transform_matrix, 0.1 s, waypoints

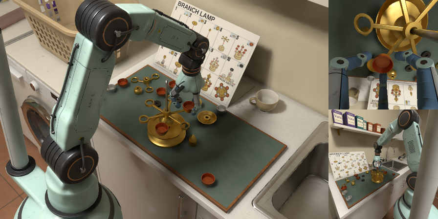R 432 -45 134, 0 0 -100, 39 92 0, 54, tips 0 -35 146, 30 18 147, -30 17 147. Base. Camera -315 -627 1014, 53 49 -69, 68 -73 0
matrix: -0.921 0.389 -0.005 0.432 0.389 0.921 0.003 -0.045 0.006 0.001 -1.000 0.134; gripper: 0.054; thumb: 0.000 -0.035 0.146; index: 0.030 0.018 0.147; middle: -0.030 0.017 0.147
base: 0.000 0.000 0.000

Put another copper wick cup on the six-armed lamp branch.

matrix: -0.920 0.392 0.005 0.439 0.392 0.920 0.002 -0.042 -0.004 0.004 -1.000 0.163; thumb: 0.000 -0.034 0.146; index: 0.031 0.018 0.147
base: 0.000 0.001 0.001
